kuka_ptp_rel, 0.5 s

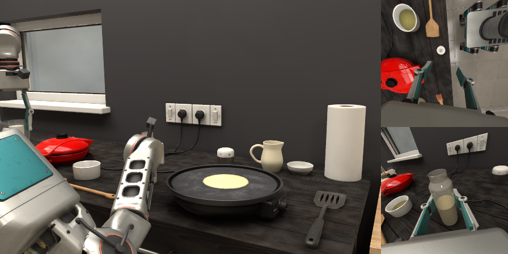R joints 18 43 -14 115 -132 43 -21, 657 -253 86, 79 56 -26, 57 -82 0, 48. L joints 102 29 -78 109 -123 129 108, 460 121 179, 0 0 -100, -95 31 0, 75. Torso joints 266. Camera -219 -922 355, 85 50 -16, 50 -86 -1

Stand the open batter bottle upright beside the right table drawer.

R: PTP_REL {A1 0.06, A2 0.03, A3 -0.03, A4 0.04, A5 -0.11, A6 0.07, A7 0.01}
R: GRIP(114.7)
